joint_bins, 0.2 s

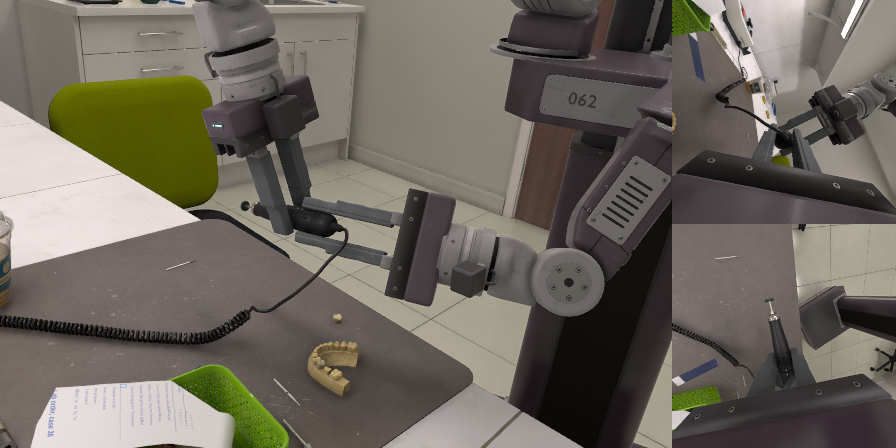R joints 31 62 64 8 69 72, 442 -375 125, -16 25 -95, -94 26 23, 25. L joints -37 101 44 132 68 -91, 458 -342 132, 16 -99 4, -44 -3 90, 26. Torso joints 700. Camera 966 -87 393, -83 -37 -42, -44 90 7

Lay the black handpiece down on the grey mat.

128 128 128 128 128 128 0 128 128 127 128 128 129 101 128
